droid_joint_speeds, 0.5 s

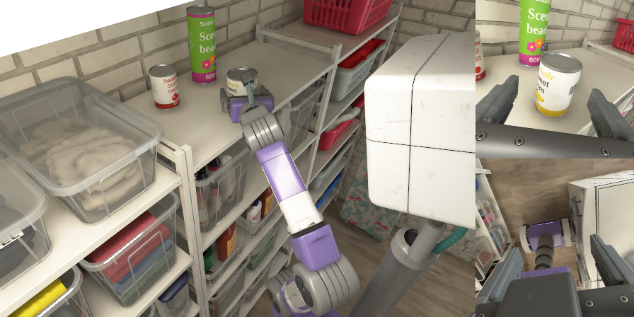R joints -3 26 19 64 -27 98 18, 484 -174 1295, 0 0 -100, 0 -100 0, 94. L joints 63 -45 4 88 18 41 157, 184 476 1630, 66 74 -14, 74 -67 0, 94. Torso joints 305. Camera -384 51 2025, 60 46 -66, 62 -78 2

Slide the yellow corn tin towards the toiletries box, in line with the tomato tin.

[0.00, 0.00, 0.00, 0.00, 0.00, 0.00, 0.00, 0.00, 0.00, -0.01, 0.02, 0.01, 0.01, 0.00, 0.01, 0.00, 0.000]
